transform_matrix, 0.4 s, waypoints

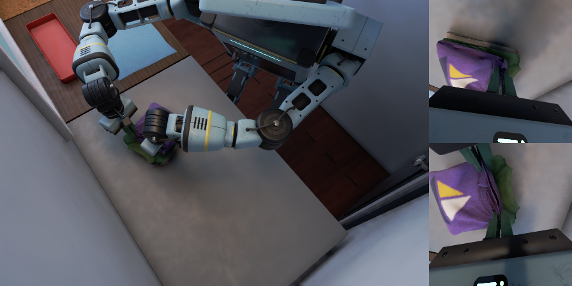R 513 -263 860, -2 30 -96, 99 -9 -5, 5. L 514 -160 857, -8 -16 -98, 99 -10 -6, 7. Base. Camera 833 185 1827, -39 -18 -90, -47 88 2
right matrix: 0.103 0.994 -0.021 0.513 0.951 -0.093 0.295 -0.263 0.291 -0.050 -0.955 0.860; gripper: 0.005
left matrix: 0.086 0.993 -0.078 0.514 0.981 -0.098 -0.164 -0.160 -0.171 -0.062 -0.983 0.857; gripper: 0.007
base: 0.000 0.000 0.000

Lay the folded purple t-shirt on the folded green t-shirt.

right matrix: 0.102 0.995 -0.019 0.515 0.951 -0.092 0.294 -0.263 0.290 -0.048 -0.956 0.859; gripper: 0.000
left matrix: 0.082 0.994 -0.073 0.516 0.984 -0.093 -0.152 -0.159 -0.158 -0.060 -0.986 0.856; gripper: 0.005
base: 0.000 0.000 -0.001
